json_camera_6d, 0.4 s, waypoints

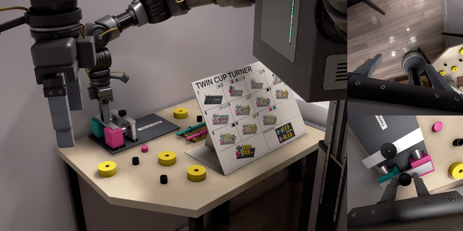R -241 4 1354, 4 91 42, 42 36 -83, 39. L -146 4 551, 4 91 42, -12 -41 90, 110. Camera 668, -4 -91 -42
{"right": {"position": [-0.241, 0.004, 1.354], "rotation": [0.906, -0.210, 0.367, 0.421, 0.364, -0.831], "gripper": 0.039}, "left": {"position": [-0.146, 0.004, 0.551], "rotation": [-0.992, 0.086, -0.093, -0.120, -0.412, 0.903], "gripper": 0.110}}

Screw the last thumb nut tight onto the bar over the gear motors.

{"right": {"position": [-0.241, 0.004, 1.355], "rotation": [0.165, -0.420, 0.892, 0.986, 0.033, -0.166], "gripper": 0.039}, "left": {"position": [-0.146, 0.004, 0.551], "rotation": [-0.992, 0.086, -0.093, -0.121, -0.412, 0.903], "gripper": 0.110}}
